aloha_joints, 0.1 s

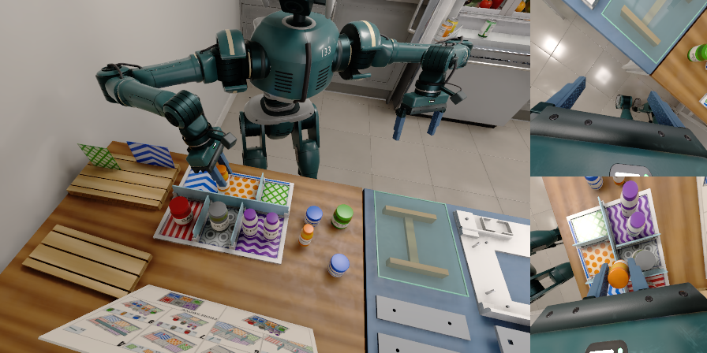R joints 94 79 -79 118 -75 84 -22, 398 -290 172, 16 30 -94, 89 -46 1, 33. L joints 89 78 -66 135 91 -97 57, 356 292 185, 30 0 -95, 1 -100 0, 110. Torso joints 365. Base. Camera 831 -300 710, -60 16 -78, 22 97 3
[1.546, 1.364, -1.151, 2.361, 1.595, -1.688, 0.990, 1.00, 1.639, 1.372, -1.377, 2.067, -1.308, 1.465, -0.380, 0.30, 0.365, 0.000, 0.000, 0.000]

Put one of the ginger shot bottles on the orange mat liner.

[1.546, 1.364, -1.151, 2.362, 1.595, -1.688, 0.990, 1.00, 1.611, 1.433, -1.362, 2.228, -1.269, 1.444, -0.441, 0.19, 0.365, 0.000, 0.000, 0.000]
